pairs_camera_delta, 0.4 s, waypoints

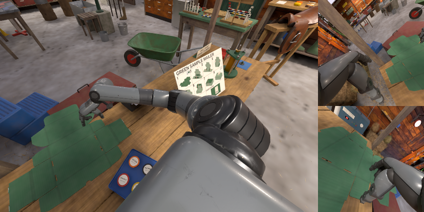R -364 74 676, -12 62 78, -87 30 -38, 60, tips 17 -1 125, 28 96 126, 6 55 105, -13 40 67. L -526 215 192, 0 63 78, 74 52 -42, 96, tips 17 13 122, 29 -106 123, 6 -107 125, -18 -107 121. Base. Head -48 51. Camera 642, 0 -63 -78

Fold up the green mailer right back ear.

R: position x=+0 y=+0 z=+0 grip=+11 thumb thumb_x=+0 thumb_y=-11 thumb_z=-3 index index_x=+1 index_y=+9 index_z=-3 middle middle_x=+0 middle_y=-11 middle_z=-30 ring ring_x=+0 ring_y=+0 ring_z=+0 | L: position x=+0 y=+0 z=+0 | base forward=+0 left=+0 turn_left=+0.0 | head pan=+0.0 tilt=-0.1
